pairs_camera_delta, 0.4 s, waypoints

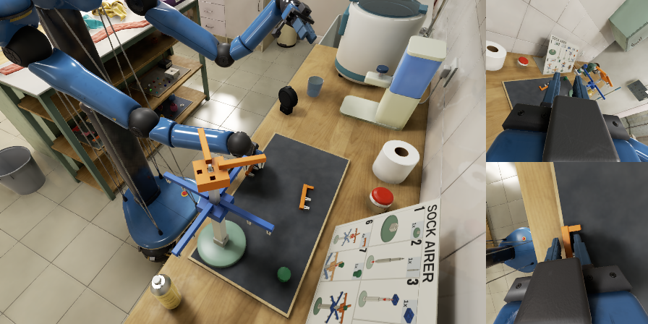R 46 -4 1032, 25 22 94, 87 37 -32, 28. L 206 -400 851, 23 83 -51, -83 -11 -55, 28. Base. Camera 1832, 0 -65 -76

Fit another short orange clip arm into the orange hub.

R: position x=+0 y=+0 z=+1 grip=-28 | base forward=+0 left=+0 turn_left=+0.0
